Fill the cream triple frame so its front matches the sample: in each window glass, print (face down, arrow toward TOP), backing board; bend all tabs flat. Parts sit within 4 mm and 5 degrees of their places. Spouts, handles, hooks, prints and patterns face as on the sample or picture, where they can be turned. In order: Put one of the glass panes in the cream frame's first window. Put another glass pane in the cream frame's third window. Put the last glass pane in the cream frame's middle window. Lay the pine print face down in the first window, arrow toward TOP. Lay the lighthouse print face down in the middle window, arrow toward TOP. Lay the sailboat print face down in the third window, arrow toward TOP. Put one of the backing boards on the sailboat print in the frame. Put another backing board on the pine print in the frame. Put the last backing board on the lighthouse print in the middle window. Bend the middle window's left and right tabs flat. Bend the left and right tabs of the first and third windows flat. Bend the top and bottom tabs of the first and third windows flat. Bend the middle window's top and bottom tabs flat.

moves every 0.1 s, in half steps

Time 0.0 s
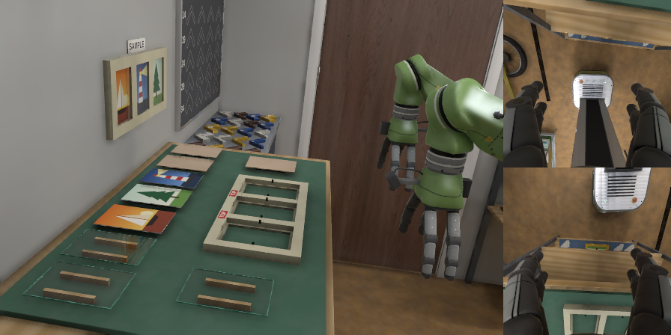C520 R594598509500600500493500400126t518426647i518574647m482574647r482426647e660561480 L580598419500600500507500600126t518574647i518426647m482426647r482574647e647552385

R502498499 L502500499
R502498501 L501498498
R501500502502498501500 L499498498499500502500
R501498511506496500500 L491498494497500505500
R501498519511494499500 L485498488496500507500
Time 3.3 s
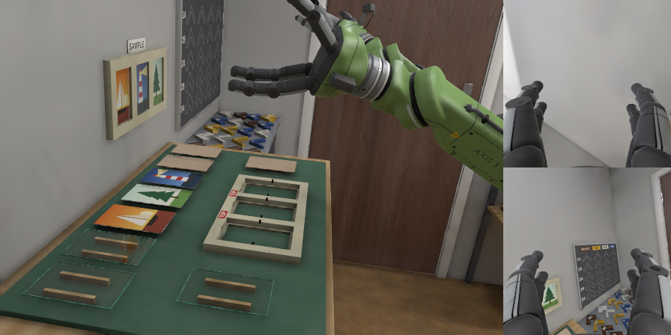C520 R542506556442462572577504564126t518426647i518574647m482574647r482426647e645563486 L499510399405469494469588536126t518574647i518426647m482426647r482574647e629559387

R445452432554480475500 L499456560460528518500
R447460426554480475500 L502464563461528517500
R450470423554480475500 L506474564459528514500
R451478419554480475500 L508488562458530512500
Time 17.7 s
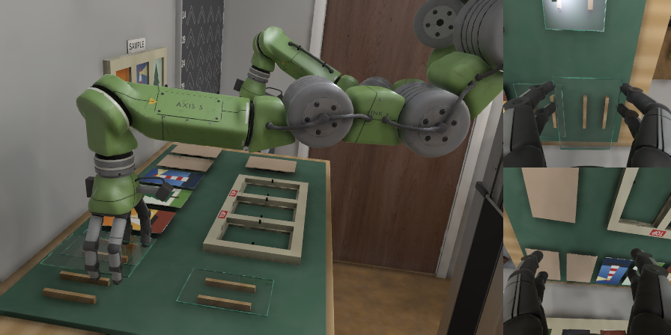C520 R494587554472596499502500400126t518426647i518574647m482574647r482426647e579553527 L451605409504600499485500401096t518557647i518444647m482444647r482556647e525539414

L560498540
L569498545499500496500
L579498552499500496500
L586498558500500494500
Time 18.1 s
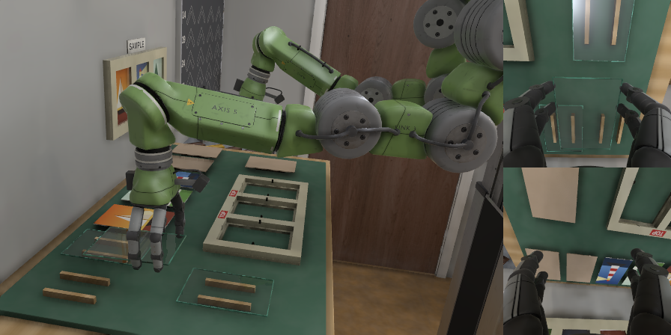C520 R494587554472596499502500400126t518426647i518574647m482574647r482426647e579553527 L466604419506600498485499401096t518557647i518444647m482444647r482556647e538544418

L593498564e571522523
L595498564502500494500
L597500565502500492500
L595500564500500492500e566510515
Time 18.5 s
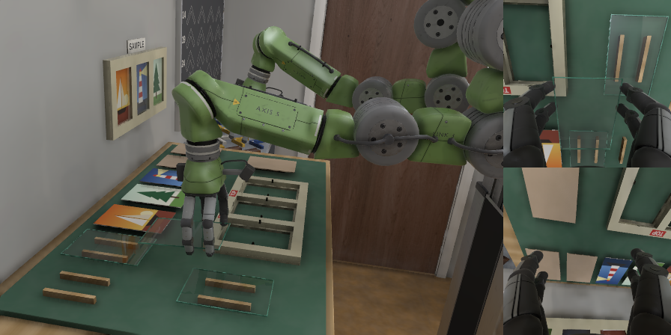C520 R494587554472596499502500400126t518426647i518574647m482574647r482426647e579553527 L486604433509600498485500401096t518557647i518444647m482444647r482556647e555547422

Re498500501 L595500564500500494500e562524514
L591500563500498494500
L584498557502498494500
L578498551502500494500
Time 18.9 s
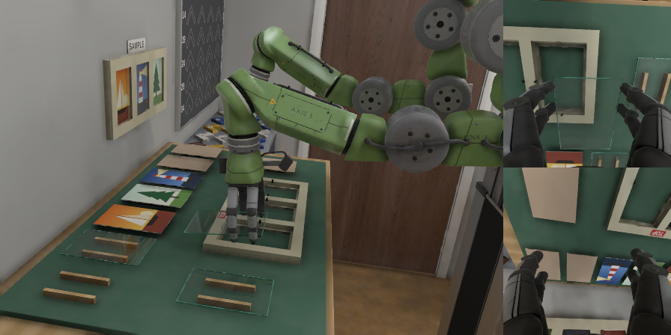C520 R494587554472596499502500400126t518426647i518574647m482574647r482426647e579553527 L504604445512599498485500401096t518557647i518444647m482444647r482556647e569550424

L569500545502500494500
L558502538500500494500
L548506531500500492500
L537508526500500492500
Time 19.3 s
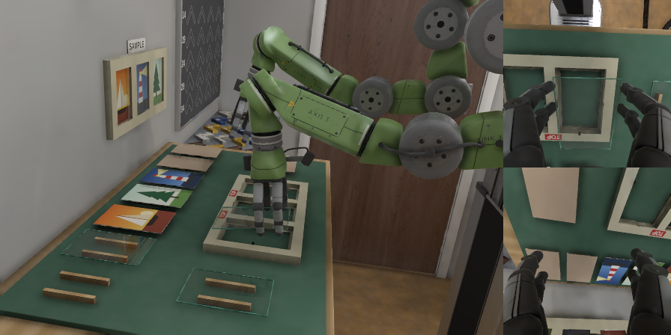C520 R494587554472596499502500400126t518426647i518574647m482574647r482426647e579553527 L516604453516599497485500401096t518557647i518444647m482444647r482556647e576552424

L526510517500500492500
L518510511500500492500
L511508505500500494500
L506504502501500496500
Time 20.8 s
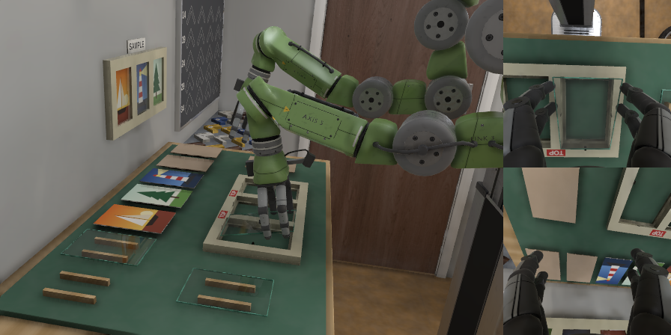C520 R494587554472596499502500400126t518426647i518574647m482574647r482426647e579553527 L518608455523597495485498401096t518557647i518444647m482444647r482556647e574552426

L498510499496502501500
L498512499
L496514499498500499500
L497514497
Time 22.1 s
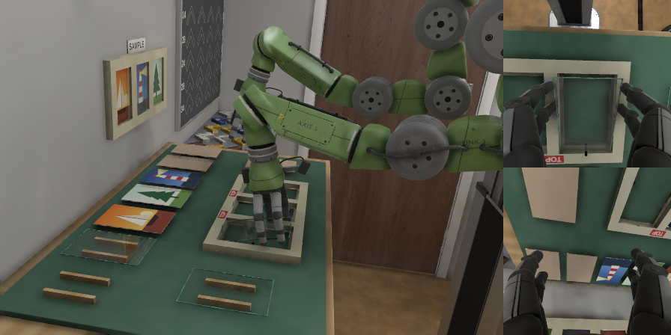C520 R494587554472596499502500400126t518426647i518574647m482574647r482426647e579553527 L517612456523597494484497401096t518557647i518444647m482445647r482556647e572554427

hold
L502502499t500498500i500505500m500504501r500494501
L502502499500500500500t500499500i500502500m500502500r500498500
Lt500501500i500499500m500499500r500501500
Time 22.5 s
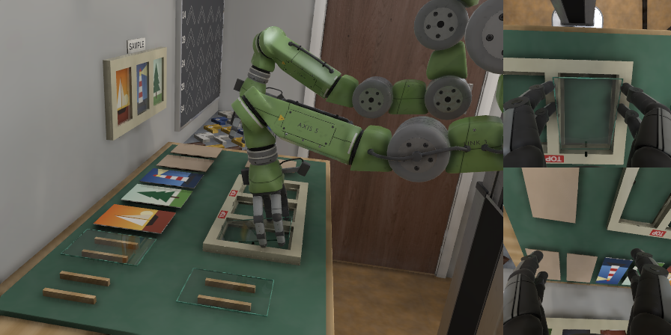C520 R494587554472596499502500400126t518426647i518574647m482574647r482426647e579553527 L517612456524597496485500401097t518557647i518444647m482444647r482557647e572555426

Lt500501500i500498500m500499500r500501500
L502500499t500502500i500498500m500498500r500502500
Lt500503500i500497500m500497500r500502500
Lt500503500m500496500r500503500
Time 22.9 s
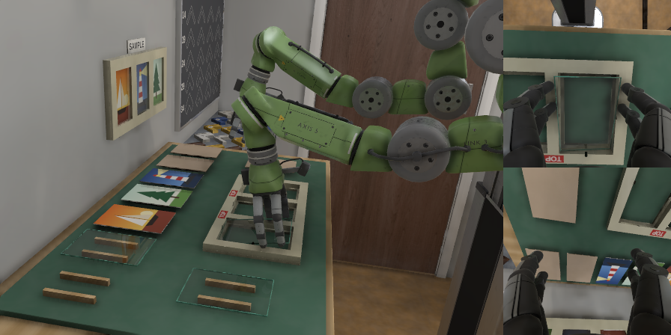C520 R494588554472596499502500400126t518426647i518574647m482574647r482426647e579553527 L517612456524597496485500401101t518560647i518442647m482443646r482559646e572555426

Lm500496500
hold
Lm500498500
hold
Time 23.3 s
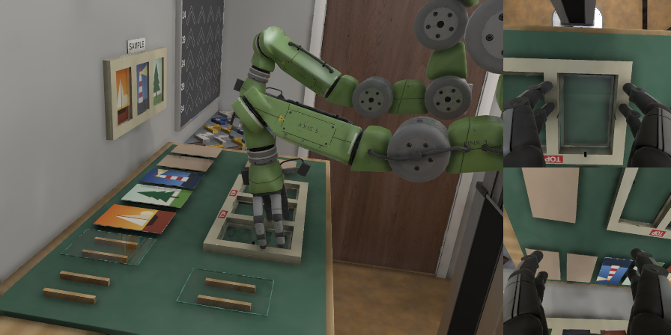C520 R494587554472596499502500400126t518426647i518574647m482574647r482426647e579553527 L517612456524597496485500401105t518561647i518441647m482440646r482561647e572555426

L502496499
L502490499
L502480499
L502474501i500499500
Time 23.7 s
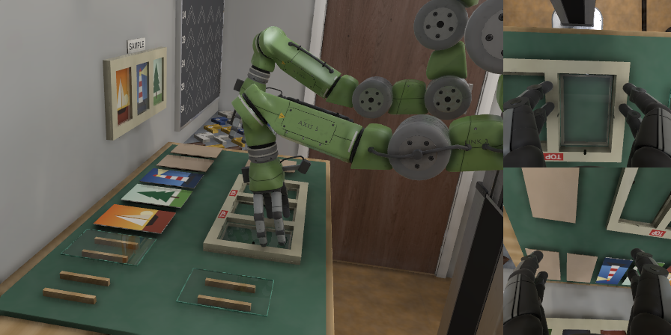C520 R494588554472596499502500400126t518426647i518574647m482574647r482426647e579553527 L517610456524597496485500401105t518561647i518441647m482439647r482561647e573554426

L502478499
L501484498
hold
hold
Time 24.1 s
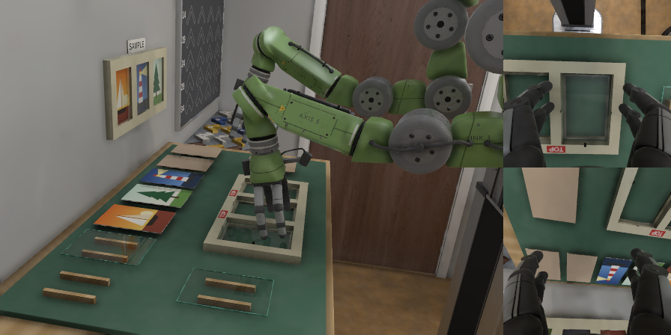C520 R494587554472596499502500400126t518426647i518574647m482574647r482426647e579553527 L517607456524597496485500401105t518561647i518440647m482439647r482561647e572551426

hold
L502498499
Rt500503500i500497500m500497500r500503500
R504500501t500508500i500492500m500492500r500508500
R505502503501502498500t500512500i500488500m500488500r500512500 L499500496
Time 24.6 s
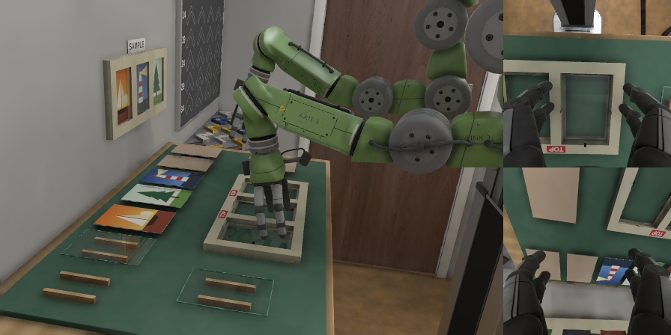C520 R494588554472596499502500400120t518432647i518568647m482568647r482432647e579553527 L517607456524597496485500401105t518561647i518440647m482439647r482561647e572551426

R508506510499504496500t500504501i500495501m500495501r500505501 L494498490499500502500
R509510519500504494500t500513502i500479503m500479503r500521503 L490498483501500502500
R515518529500506492500t500499499i500498499m500498499r500502499 L486498474501500504500
R519522536499508489500t500499498 L481500464500500506500
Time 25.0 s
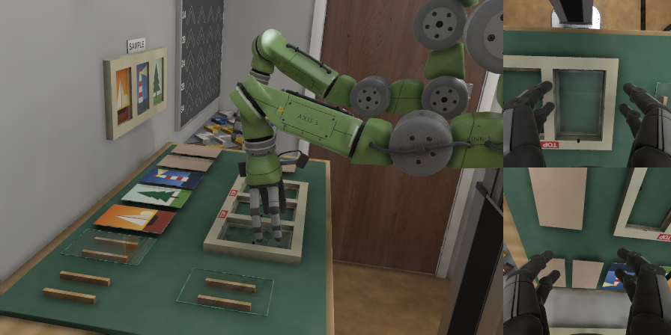C520 R496591559477597500498499400100t518440648i518556648m482555648r482445648e578552528 L514607452522598496485500401105t518561647i518440647m482439647r482561647e572552426

R522524541499510487500t500497499i500504498m500504498r500496498 L474498456502500509500
R524526543499512487500t500513502i500481501m500481501r500518501 L468498448502500509500
R524526543501512488500t500502500i500502500m500502500r500498500 L462498438501500511500
R522526541501510488500t500498499 L456498431501500513500
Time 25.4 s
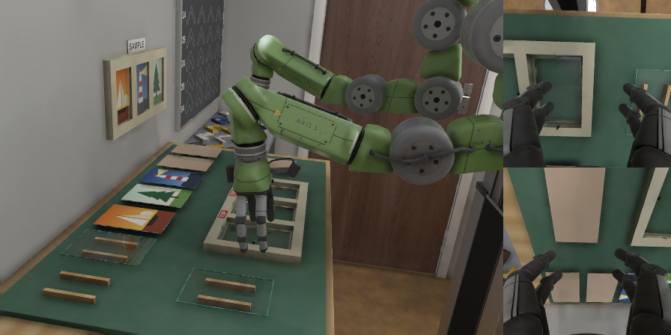C520 R500596567485599500491499400088t518445648i518549648m482549648r482450648e576552532 L507607442516599498485500401105t518562647i518440647m482439647r482561647e571555423

R518522536501508488500 L451498425501500513500
R513516528500506492500 L449498420501500513500
R511512520502506494500 L450498421500500515500
R510506511501504496500 L455498426500500515500
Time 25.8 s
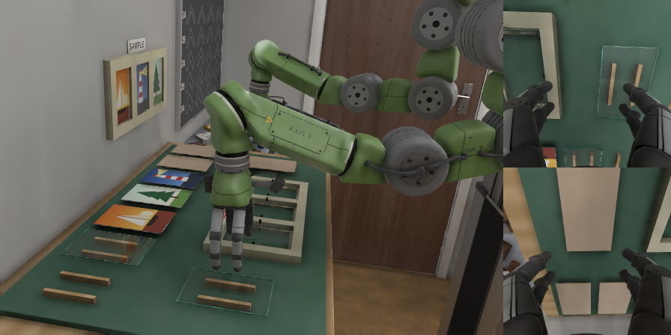C520 R504601574493600501485500401106t518439647i518561647m482561647r482439647e574552535 L495607424506600500485500401105t518562647i518440647m482439647r482561647e567558420

R505500503 L461498436501500513500
L465498443501500511500
L471504453500500508500
L477508463500500508500
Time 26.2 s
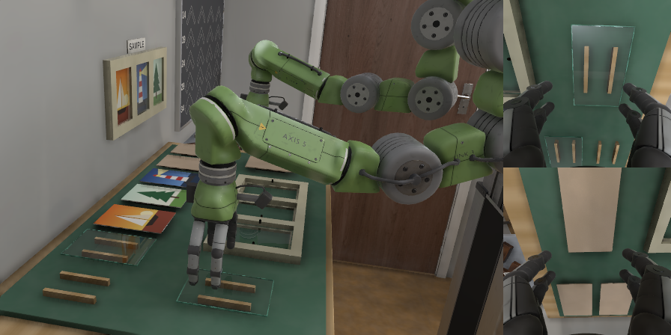C520 R504601575493600501485500401106t518439647i518561647m482561647r482439647e574552535 L487607413500600501485501401105t518562647i518440647m482439647r482561647e563561416

L483510471
L489510479499500504500
L495508488499500504500
L499506496
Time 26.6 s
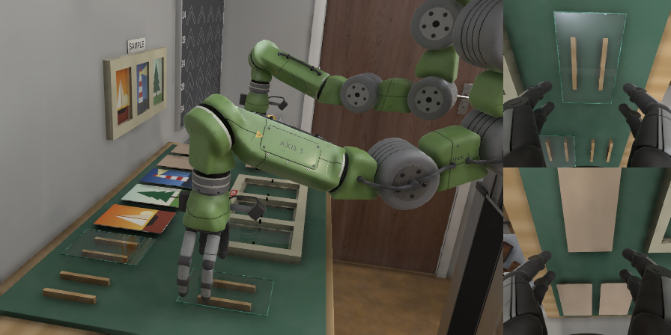C520 R504601574493600501485500401106t518439647i518561647m482561647r482439647e574552535 L484609409497600501485500401105t518562647i518440647m482439647r482561647e562562415

L501504498
hold
hold
hold
L502502499
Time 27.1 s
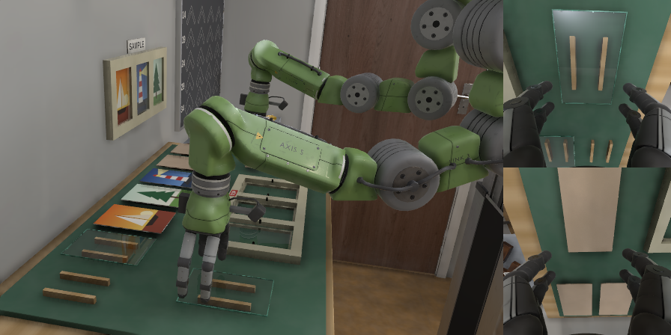C520 R504601574493600501485500401106t518439647i518561647m482561647r482439647e574552535 L484610409497600500485500401105t518562647i518440647m482439647r482561647e562563415

L502508499
L502514499
L501518498500502500500
L502522499
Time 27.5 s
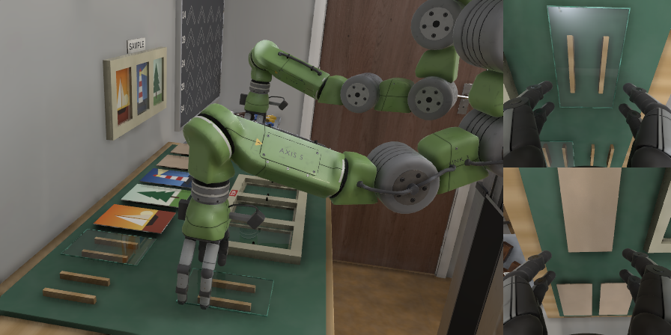C520 R504601574493600501485500401106t518439647i518561647m482561647r482439647e574552535 L484613409497600500484500401105t518562647i518440647m482439647r482561647e562564415

L502524501
L502520501
L500512500
hold
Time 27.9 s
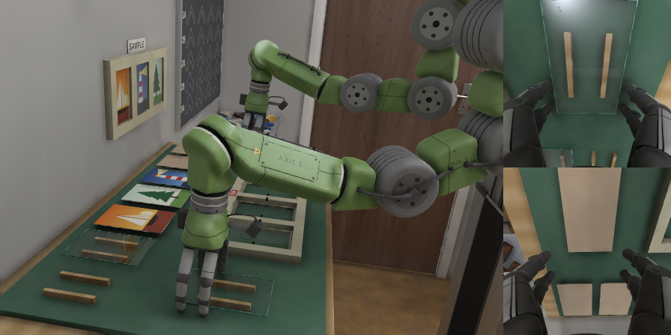C520 R504601574493600501485500401106t518439647i518561647m482561647r482439647e574552535 L484617409497600500484500401105t518562647i518440647m482439647r482561647e562566415

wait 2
Lt500495500i500504500m500505500r500495500
hold
Lt500495500m500505500r500495500
Li500504500m500505500r500495500
Lt500502500i500501500m500502500r500498500
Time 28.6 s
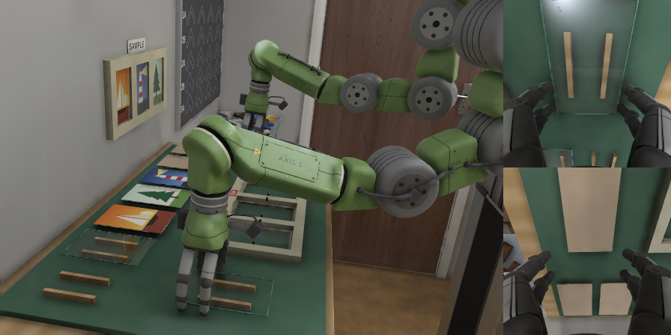C520 R504601574493600501485500401106t518439647i518561647m482561647r482439647e574552535 L484617409497600500484500401098t518557647i518443647m482443646r482557646e562566415

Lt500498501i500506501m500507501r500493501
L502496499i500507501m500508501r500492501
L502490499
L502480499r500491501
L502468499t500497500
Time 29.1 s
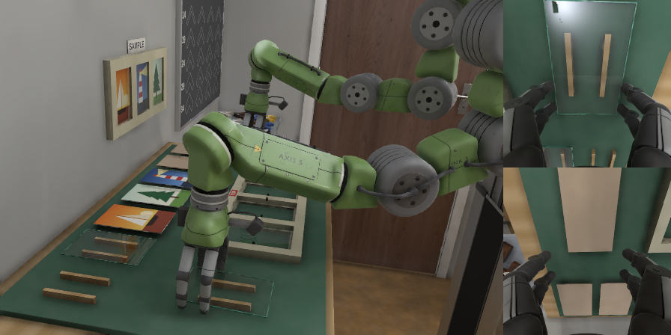C520 R504601574493600501485500401106t518439647i518561647m482561647r482439647e574552535 L484615409497600500484500401097t518557647i518444647m482444647r482557646e562565415

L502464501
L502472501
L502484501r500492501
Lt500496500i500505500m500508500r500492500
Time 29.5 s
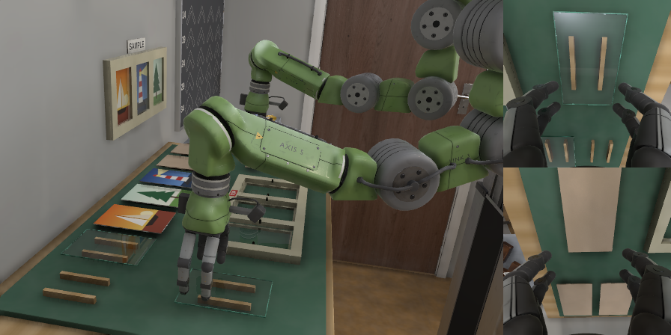C520 R504601575493600501485500401106t518439647i518561647m482561647r482439647e574552535 L484610409497600500484500401089t518554647i518449648m482450647r482550647e562563415

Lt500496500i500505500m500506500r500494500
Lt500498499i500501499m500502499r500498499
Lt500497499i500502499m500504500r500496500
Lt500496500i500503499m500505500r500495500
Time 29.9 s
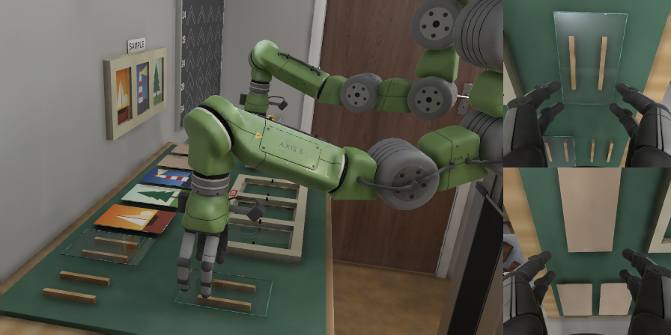C520 R504601574493600501485500401106t518439647i518561647m482561647r482439647e574552535 L484610409497600500484500401081t518550647i518453647m482455647r482545647e562562415

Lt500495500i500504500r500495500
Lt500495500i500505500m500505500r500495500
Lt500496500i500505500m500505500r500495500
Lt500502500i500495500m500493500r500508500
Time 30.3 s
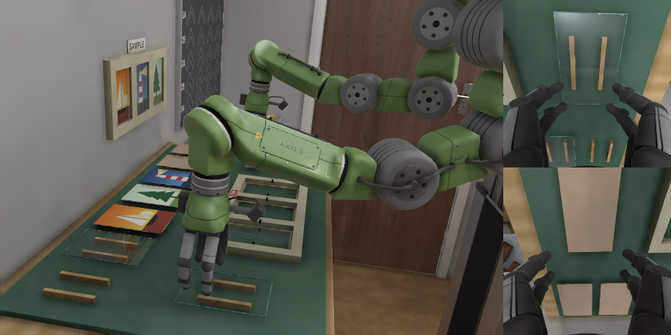C520 R504601574493600501485500401106t518439647i518561647m482561647r482439647e574552535 L484610409497600500484500401070t518544647i518458647m482461647r482539647e562562415

Lt500509500i500488500m500485500r500515500
Lt500515500i500483500m500480500r500520500
Lt500513500i500486500m500485500r500515500
Lm500491499r500509499
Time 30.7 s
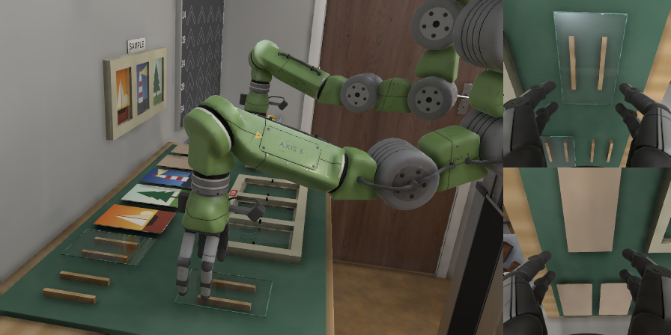C520 R504601574493600501485500401106t518439647i518561647m482561647r482439647e574552535 L484610409497600500484500401099t518558647i518443647m482443647r482557647e562562415

hold
hold
hold
hold
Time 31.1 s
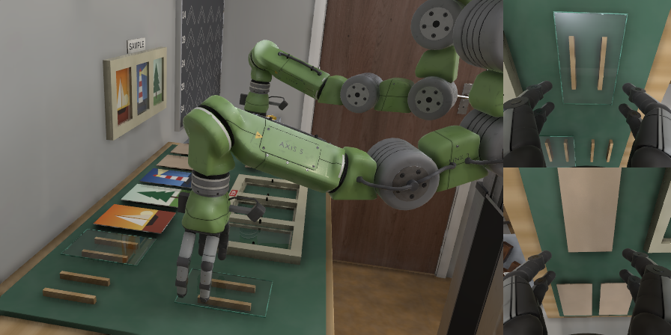C520 R504601574493600501485500401106t518439647i518561647m482561647r482439647e574552535 L484610409497600500484500401105t518561647i518439647m482439646r482561646e562562415

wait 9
L501506498
L501512498
L499516498
L499520498
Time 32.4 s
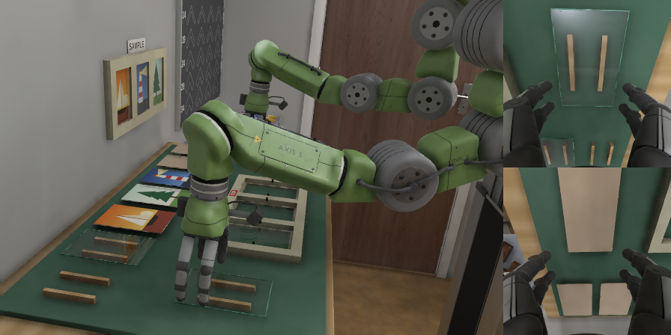C520 R504601574493600501485500401106t518439647i518561647m482561647r482439647e574552535 L484612408497600500484500401105t518561647i518439647m482439646r482561646e561563415

L501524498
L501524498
L502518501
L502510501
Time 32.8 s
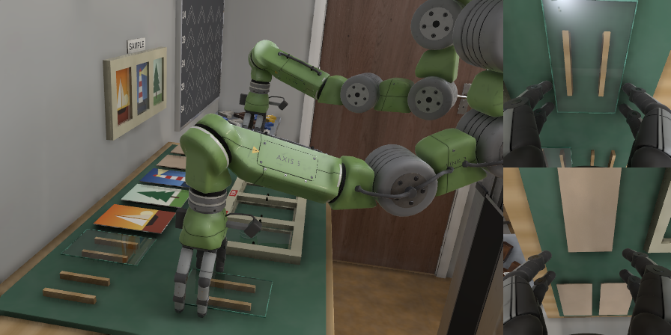C520 R504601574493600501485500401106t518439647i518561647m482561647r482439647e574552535 L483617408497600500484500401105t518561647i518439647m482439646r482561646e562565415

L502504499
hold
hold
L502500501t500497499i500501499m500504500r500496500
Lt500494499i500503499m500506500r500494500
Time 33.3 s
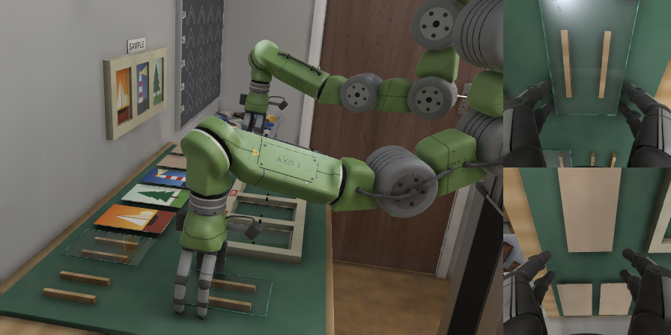C520 R504601574493600501485500401106t518439647i518561647m482561647r482439647e574552535 L483618408497600500484500401104t518560647i518440647m482440646r482560646e562566415

Lt500495500i500504500m500506500r500494500
Li500505500m500506500r500494500
Lt500503500i500506500m500501500r500499500
Lt500502500i500501500m500502500r500498500
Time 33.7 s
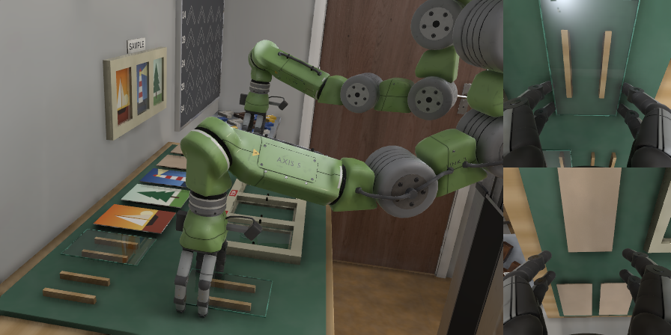C520 R504601574493600501485500401106t518439647i518561647m482561647r482439647e574552535 L483618408497600500484500401097t518557646i518444646m482443646r482556646e562566415

Lt500497501i500505501m500508501r500491501
Lt500495501i500507501m500509501r500490501
hold
L500492500r500491501
